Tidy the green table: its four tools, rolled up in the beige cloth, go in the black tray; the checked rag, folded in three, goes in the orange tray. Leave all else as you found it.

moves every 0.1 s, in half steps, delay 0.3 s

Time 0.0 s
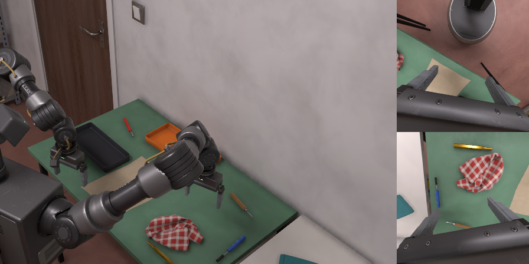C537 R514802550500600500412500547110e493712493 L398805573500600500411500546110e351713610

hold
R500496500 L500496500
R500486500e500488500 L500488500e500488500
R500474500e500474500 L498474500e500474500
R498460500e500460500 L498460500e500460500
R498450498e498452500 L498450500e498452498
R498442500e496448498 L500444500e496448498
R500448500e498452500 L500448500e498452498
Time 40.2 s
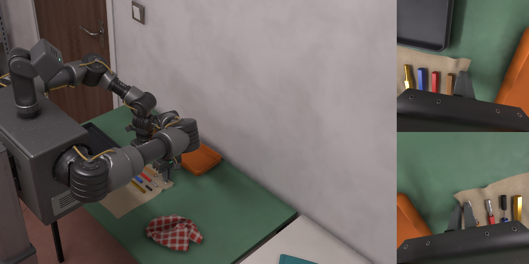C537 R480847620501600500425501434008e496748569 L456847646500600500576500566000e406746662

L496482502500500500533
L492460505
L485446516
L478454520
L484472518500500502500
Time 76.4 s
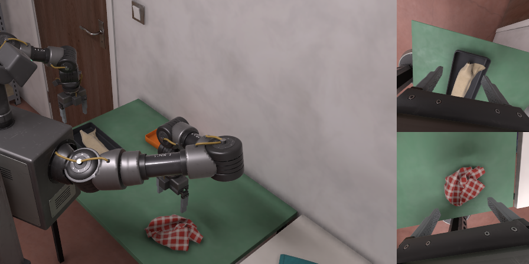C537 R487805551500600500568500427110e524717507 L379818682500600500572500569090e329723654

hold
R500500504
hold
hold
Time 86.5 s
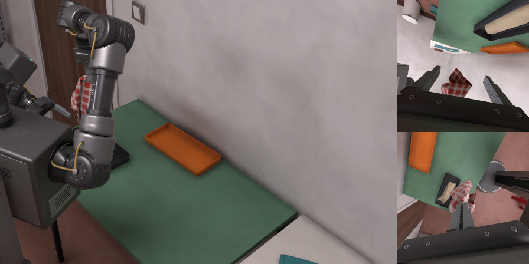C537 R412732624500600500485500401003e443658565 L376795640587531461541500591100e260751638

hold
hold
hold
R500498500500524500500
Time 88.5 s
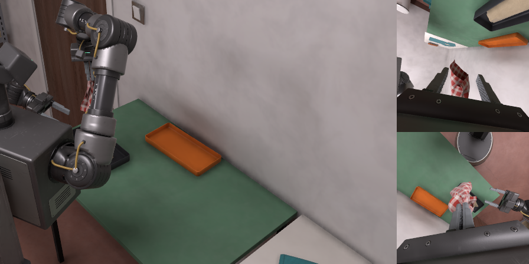C537 R413732624500600500400500496003e444660567 L382783638593524471530499595060e258750636

R500500500 L510478495
hold
hold
L500500500
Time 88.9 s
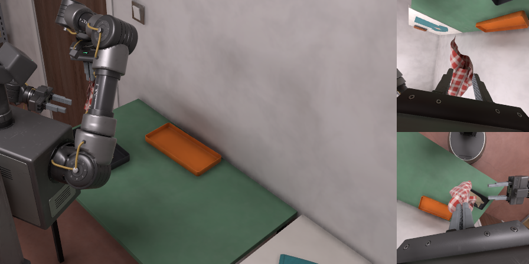C537 R413732624500600500400500509003e445661568 L387769635597515482518500598044e257751636

hold
hold
hold
hold
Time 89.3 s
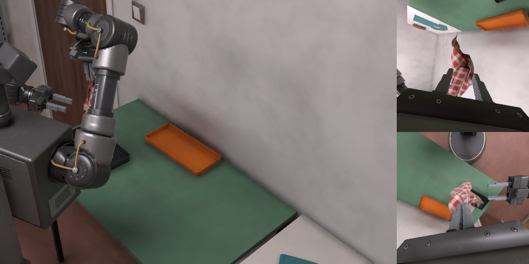C537 R412732624500600500400500508003e445661568 L387769634597514482518500598044e257751636

R502498500 L502500500
R504498500
hold
R502500498
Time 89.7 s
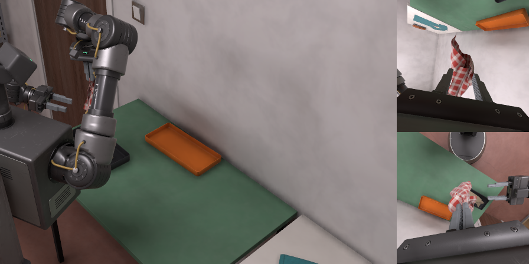C537 R413732624500600500400500508003e445661568 L387769634597514482518500598044e257751636

hold
hold
hold
hold
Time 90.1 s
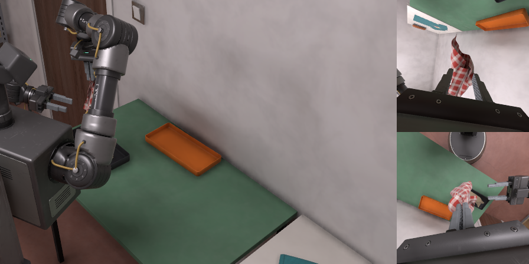C537 R413732624500600500400500508003e445661567 L388769634597514482518500598044e258751636

hold
hold
hold
hold
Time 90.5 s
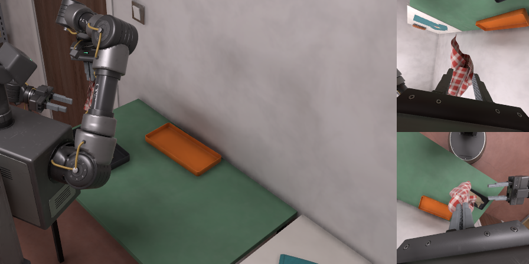C537 R413732624500600500400500508003e445661567 L388769634597514482518500598044e258751636

hold
hold
hold
hold
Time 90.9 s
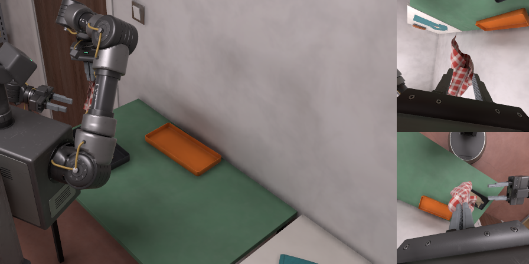C537 R413732624500600500400500508003e445661567 L388769634597514482518500598044e258751636

hold
hold
hold
hold
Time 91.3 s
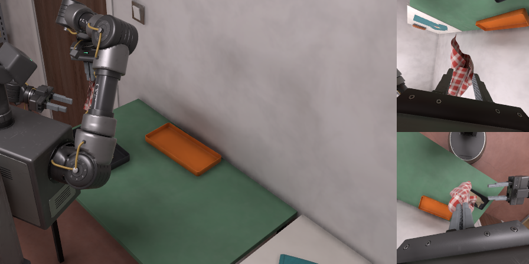C537 R413732624500600500400500508003e445661567 L388769634597514482518500598044e258751636

hold
hold
hold
hold
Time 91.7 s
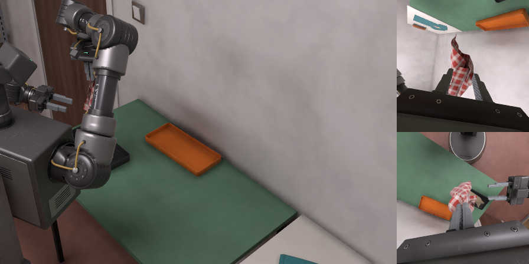C537 R413732624500600500400500508003e445661567 L388769634597514482518500598044e258751636

hold
hold
hold
hold
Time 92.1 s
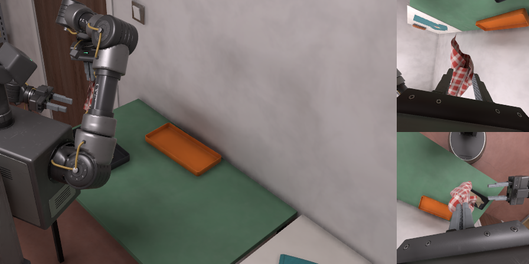C537 R413732624500600500400500508003e445661567 L388769634597514482518500598044e258751636

hold
hold
hold
hold
hold
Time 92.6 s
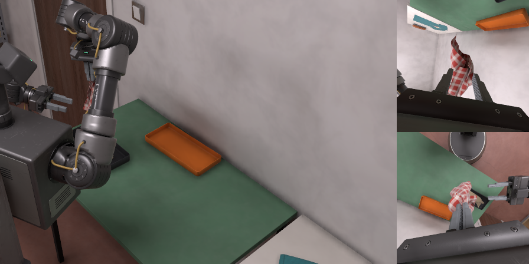C537 R413732624500600500400500508003e445661567 L388769634597514482518500598044e258751636

hold
hold
L522500516e522498516
L541502530e543502528
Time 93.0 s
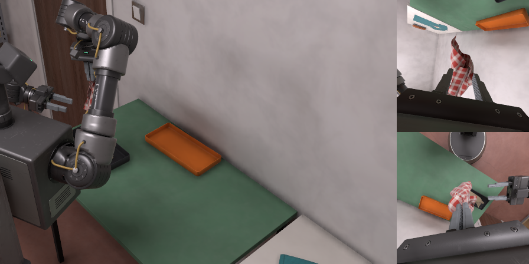C537 R413732624500600500400500508003e445661567 L388769634597514482518500598044e258751636

L553504525
L549506507
L546506493
L543506490
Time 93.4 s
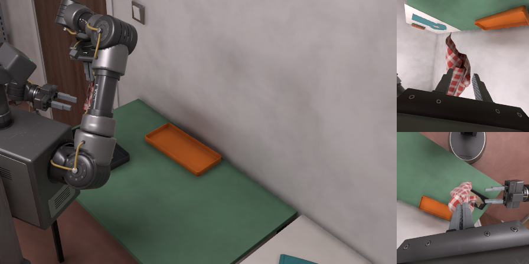C537 R413732624500600500400500508003e445661567 L393769638597514482518500598044e262751639

L543506490
L541506492
L528504495
hold
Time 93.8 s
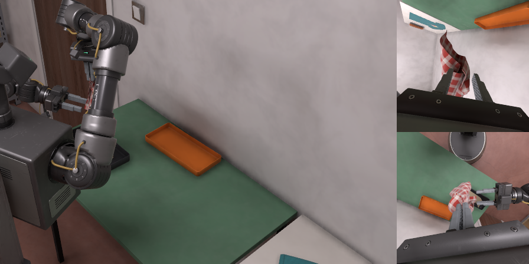C537 R413732624500600500400500508003e445661567 L403771637597514482518500598044e273754644

hold
L498498498500500500460
L498498498500500500460
L500500500500500500460
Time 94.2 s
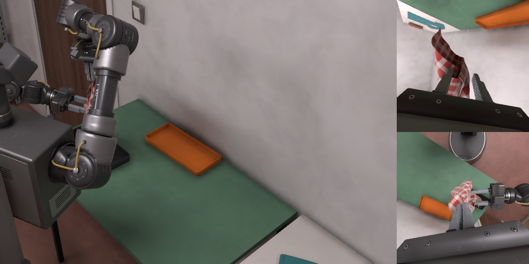C537 R413732624500600500400500508003e445661567 L407771636597514482518500598044e276756645

L502500500500500500470
hold
hold
hold
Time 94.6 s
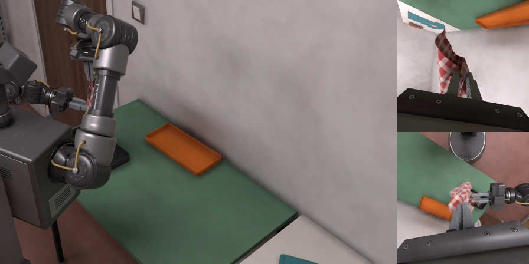C537 R413732624500600500400500508003e445661567 L406771636597514482518500598009e276756645

hold
L500500500
hold
hold
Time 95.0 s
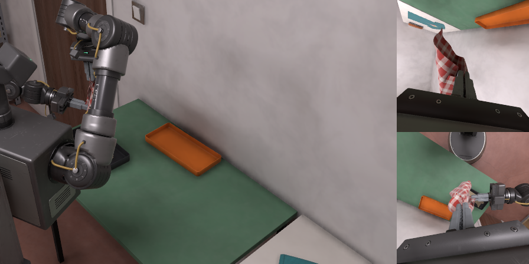C537 R413732624500600500400500508003e445661567 L407771636597514482518500598002e276756645

hold
hold
R526508499500476500500 L481490492505500528500
R550518497502450504500 L462480484510502557500e498380522
R561528490510442515500e598508472 L454466486513500569500e517344526
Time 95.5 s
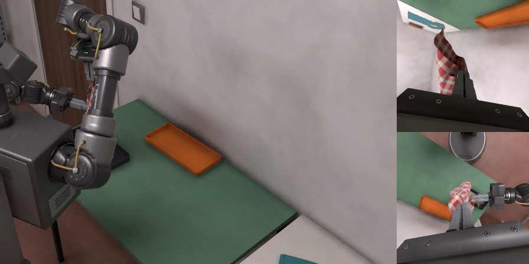C537 R413732624500600500400500508003e445661567 L407771636597514482518500598002e276756645

R557536482517444528500e639526464 L461464494513500567500
R548546481526450540500e674554455 L468454501512500563500
R538550482533454549500e688580447 L472448505512500559500
R528556483539458550500 L479444506510500555500
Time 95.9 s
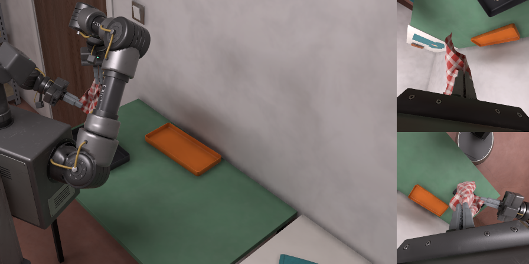C537 R421736623494600503403495478003e455661565 L399767634587547484518500598002e276738648

R519558484543458550500 L486440501510500555500
R509560487549460549500 L496436496510500555500
R501560492551464547500 L505434489510500555500
R494560499555468545500e588638453 L517436486510500555500e631360441
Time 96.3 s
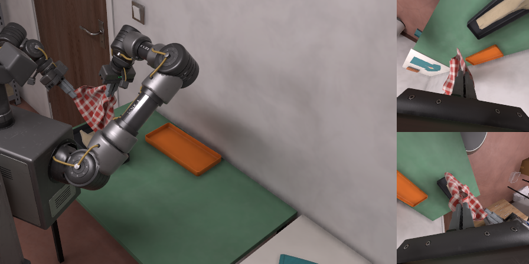C537 R429748619456588520423475441003e496681552 L394755635559580489519500598002e291705649

R484556504557470545500e565638461 L524440482510500555500e640354412
R477552506561474544500e549640471 L528444479512500555500e650360387
R469548507560480540500 L536446474511498551500e654384368
R455546514545488528500 L553448469508498535500e636412370
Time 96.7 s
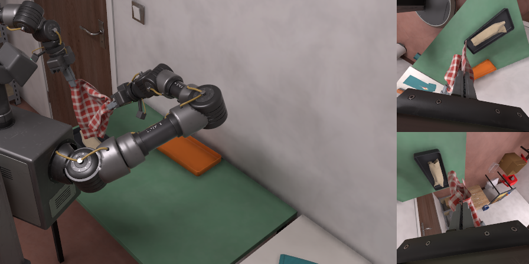C537 R428759619430564532444480419003e512701545 L396744634531595493519501598002e308686644

R444548520526494516517 L565452465504500520500e612446390
R455530516 L546470475
R475516509
L498498500
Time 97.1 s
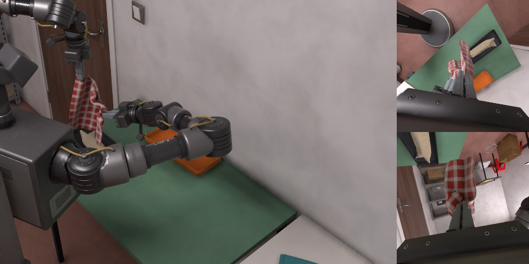C537 R420769621414532540458500409009e517729545 L407732627500600500518500598002e342660614

R502504498500500500540 L498500500
R533522485500500500540 L506500497
R564544472500500500540 L510502495
R581556464500500500540 L512504495
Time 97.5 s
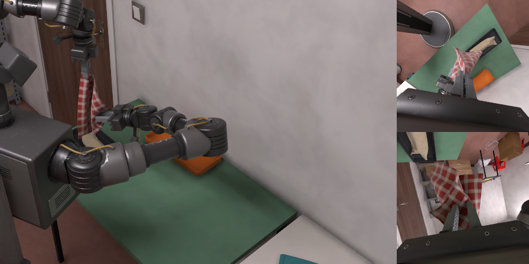C537 R417771622414531540458500409027e516731547 L409731626500600500518500598002e345659612

R583560462500500500540 L512504495
R579558464 L510502495
R579558464e515516444 L508502495
R579558464e511512451 L510502495
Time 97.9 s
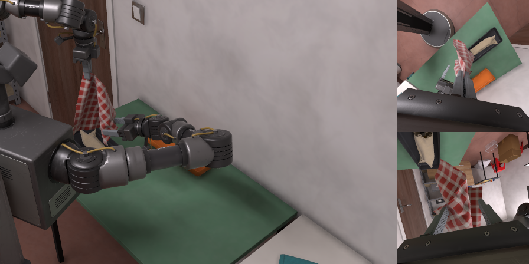C537 R429780617414531540458500409077e520734538 L411731625500600500518500598002e346659611

R575554466e508512459 L510504495
R550536479
R519516490
hold
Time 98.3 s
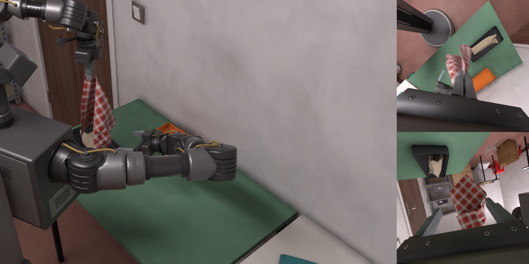C537 R447793608414531540458500409100e523739525 L413732624500600500518500598002e349660611

hold
hold
hold
hold
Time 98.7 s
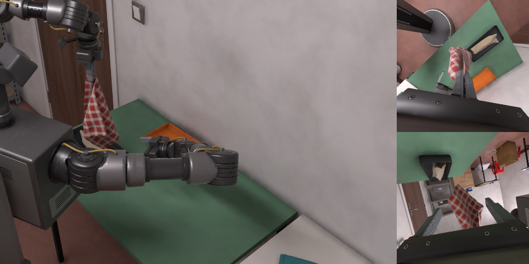C537 R449795607414531540458500409100e523739523 L413732624500600500518500598002e349660611

hold
hold
hold
hold
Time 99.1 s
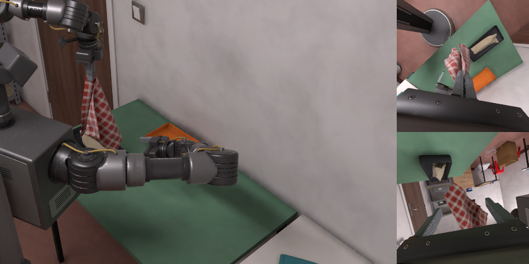C537 R450795607414531540458500409100e523739523 L413732624500600500518500598002e349660611

hold
hold
hold
hold
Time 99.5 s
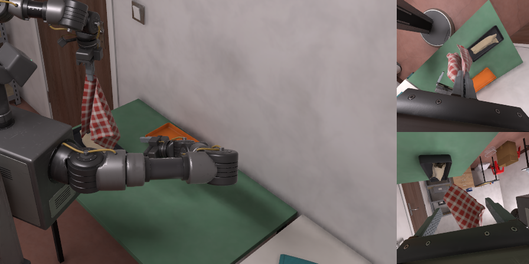C537 R449795607414531540458500409100e523739523 L413732624500600500518500598002e349660611

hold
hold
hold
hold
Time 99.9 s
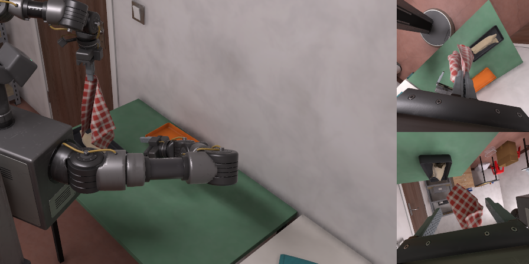C537 R449795607414531540458500409100e523739523 L413732624500600500518500598002e349660611

hold
hold
hold
hold
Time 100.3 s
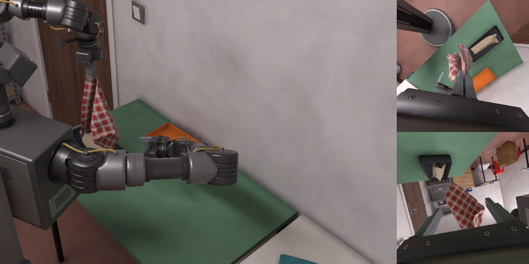C537 R449795607414531540458500409100e523739523 L413732624500600500518500598002e349660611

hold
hold
hold
hold
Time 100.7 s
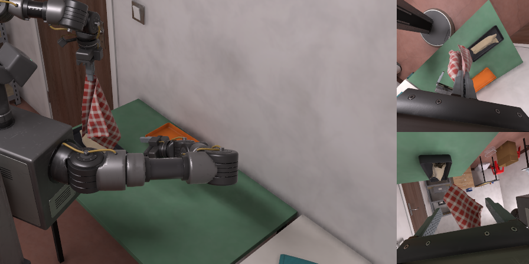C537 R449795607414531540458500409100e523739523 L413732624500600500518500598002e349660611

hold
hold
hold
hold
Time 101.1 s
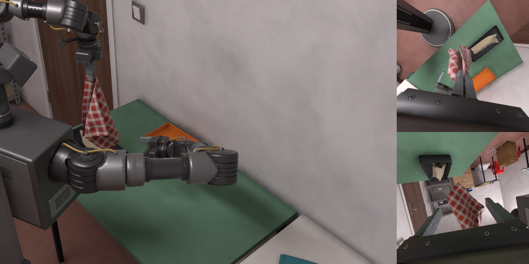C537 R449795607414531540458500409100e523739523 L413732624500600500518500598002e349660611

hold
hold
hold
hold
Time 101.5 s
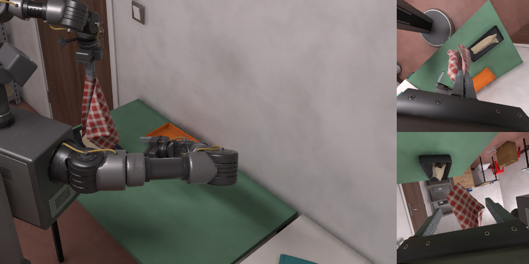C537 R449795607414531540458500409100e523739523 L413732624500600500518500598002e349660611

R483480490503496506460 L500498500500516500500
R464460479503492512460 L500498500500532500500
R453448474506490516460 L500500500500542500500
R453448473506490516461 L498500498500540500500
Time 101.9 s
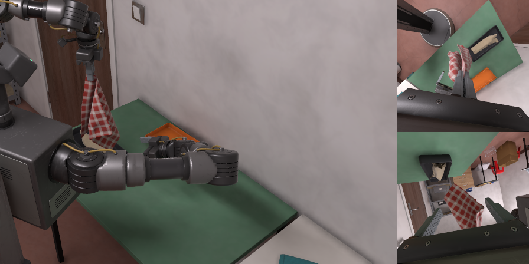C537 R448794607413530539459500409098e523739523 L413732624500600500522500598002e349660610

R455448472506490516500 L498500500500526500500
R457452476506490516500
R472468485505492512500
R487486493
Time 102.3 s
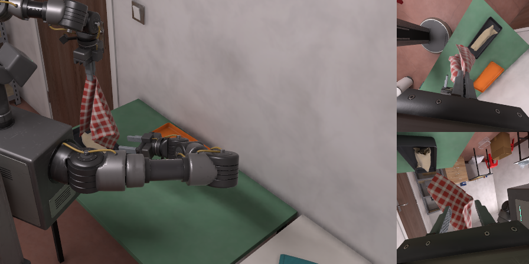C537 R440785602408520535465500406047e524740522 L413732624500600500544500590002e349659609

hold
L500500500500502500500
hold
hold
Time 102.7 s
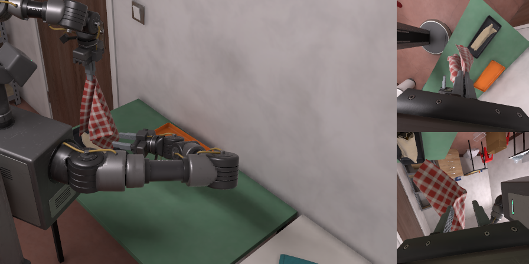C537 R436779599406514531469500405044e524740521 L413732624500600500546500589002e349659609

hold
hold
hold
hold
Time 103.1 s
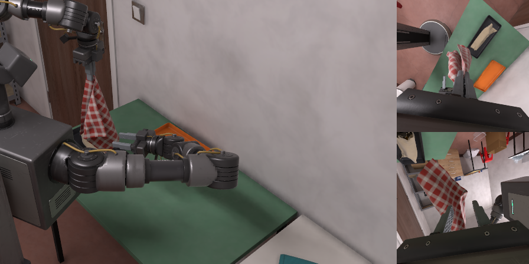C537 R436779599406514531469500405044e524740521 L413732624500600500546500589002e349659609

hold
hold
hold
hold
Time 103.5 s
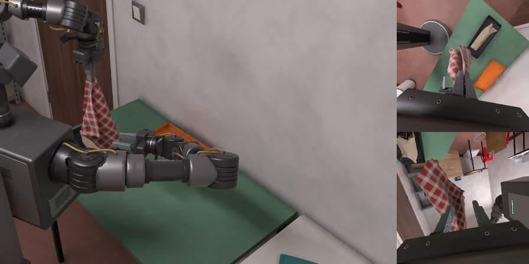C537 R436779599406514531469500405044e524740521 L413732624500600500546500589002e349659609

hold
hold
hold
hold
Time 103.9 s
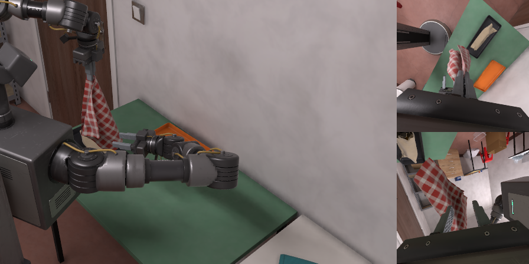C537 R436779599406514531469500405044e524740521 L413732624500600500546500589002e349659609

hold
hold
hold
hold
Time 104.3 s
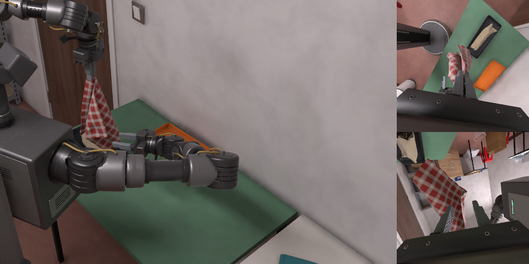C537 R436779599406514531469500405044e524740521 L413732624500600500546500589002e349659609

hold
hold
hold
hold
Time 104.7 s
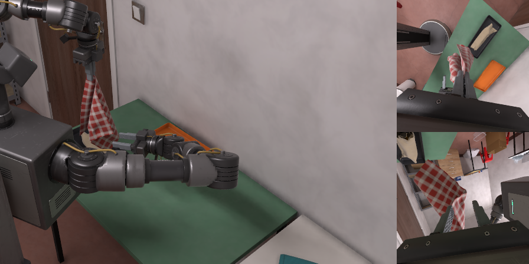C537 R436779599406514531469500405044e524740521 L413732624500600500546500589002e349659609

hold
hold
hold
hold
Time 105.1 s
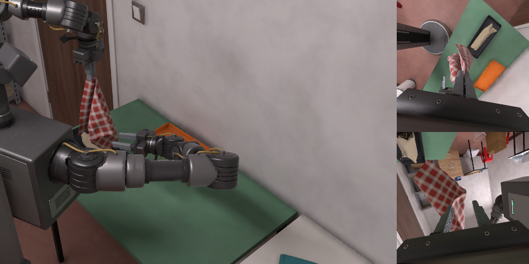C537 R436779599406514531469500405044e524740521 L413732624500600500546500589002e349659609

hold
hold
hold
hold
